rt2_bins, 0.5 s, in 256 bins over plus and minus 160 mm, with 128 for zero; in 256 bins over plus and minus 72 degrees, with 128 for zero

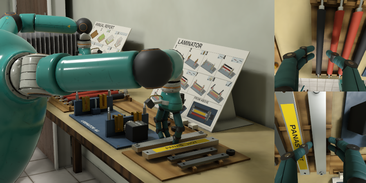R 467 -284 836, 0 0 -100, 0 100 0, 41, tips 0 -30 146, 12 29 147, -12 28 146. L 490 411 873, 0 0 -100, -1 -100 0, 30, tips 0 24 145, 12 -23 146, -12 -23 146. Base. Camera -274 -1378 1308, 48 84 -24, 87 -50 0

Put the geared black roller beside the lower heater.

0 128 128 128 128 128 128 196 128 132 127 128 121 128 128 122 128 127 130 100 128 128 129 195 128 128 128 128 128 128 128 128 128 128 128 128
